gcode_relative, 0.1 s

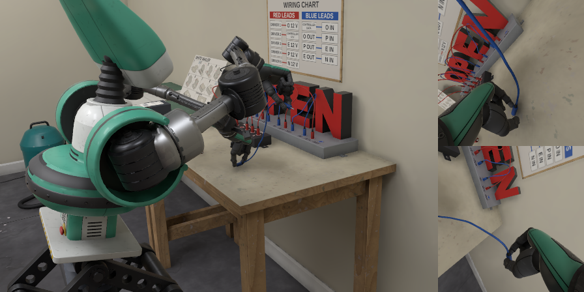R 613 81 256, 16 -54 -83, 96 27 1, 0, tips 16 37 124, 16 59 125, 7 45 63, -10 43 56, -22 42 51. L 556 293 22, -8 25 -96, -96 -29 1, 11, tips 15 -28 124, 15 -65 126, 7 -44 74, -10 -41 66, -21 -39 59. Base. Camera -147 -1044 578, 41 86 -31, 89 -44 -6

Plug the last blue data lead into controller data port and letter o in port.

T1 G91 G1 X0.0 Y0.0 Z0.0 A0.0 B0.0 C0.0 S0.0
T2 G91 G1 X0.0 Y0.0 Z0.0 A0.0 B0.0 C0.0 S10.8
T2 M100 (index) -0.7 2.3 0.0
